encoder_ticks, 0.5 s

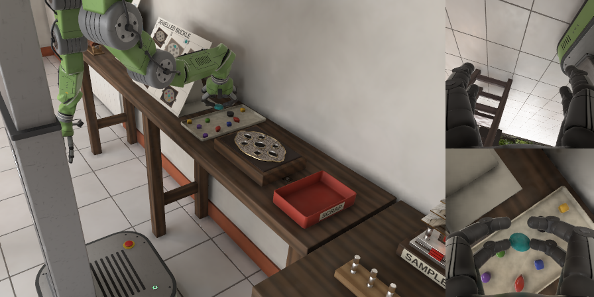R joints -21 -4 33 57 41 -71 66, 528 59 846, 29 45 -84, 85 -53 1, 20, tips 18 -18 131, 18 18 130, -18 21 132, -18 -21 132. L joints 90 -2 15 25 134 43 -148, -7 440 592, -34 8 -94, 24 -96 -17, 126, tips 18 74 147, 18 -74 147, -18 -74 147, -18 74 147. Torso joints 830. Base. Camera -211 -1054 1478, 48 70 -53, 84 -55 3
1812,2002,2418,2699,2519,1238,2795,20,18,-18,131,18,18,130,-18,21,132,-18,-21,132,3075,2020,2221,2328,3577,2542,361,126,18,74,147,18,-74,147,-18,-74,147,-18,74,147,830,0,0,2048

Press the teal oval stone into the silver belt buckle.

1826,1962,2460,2738,2526,1191,2831,20,18,-18,131,18,18,130,-18,11,127,-18,-11,127,3075,2019,2222,2328,3577,2542,360,126,18,74,147,18,-74,147,-18,-74,147,-18,74,147,830,0,0,2048
